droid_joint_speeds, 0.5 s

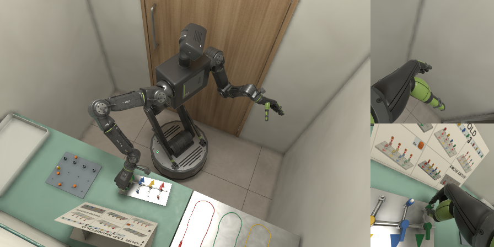R joints 35 115 -74 119 40 -56 114, 241 -623 63, -1 -8 -100, 27 -96 7, 2, tips 17 34 124, 17 58 125, 7 45 63, -10 43 56, -22 42 51. L joints 15 13 -3 130 -13 -87 98, 522 278 183, 82 -30 -49, -29 -95 9, 96, tips 15 12 123, 21 -106 124, 4 -106 125, -13 -107 122, -28 -104 102. Torso joints 470. Base. Camera 757 -723 1542, -35 36 -86, 68 73 3

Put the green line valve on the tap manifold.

[0.05, -0.37, 0.29, -0.24, 0.48, -0.93, 0.46, 1.00, 0.000, 0.000, 0.000, 0.000, 0.000, 0.000, 0.000, 0.000, 0.000, 0.000, 0.000, 0.000, 0.000, 0.000, 0.000, 0.00, 0.00, 0.00, 0.00, 0.00, 0.00, 0.00, 0.00, 0.000, 0.000, 0.000, 0.000, 0.000, 0.000, 0.000, 0.000, 0.000, 0.000, 0.000, 0.000, 0.000, 0.000, 0.000, 0.000, 0.000, 0.000, 0.000]
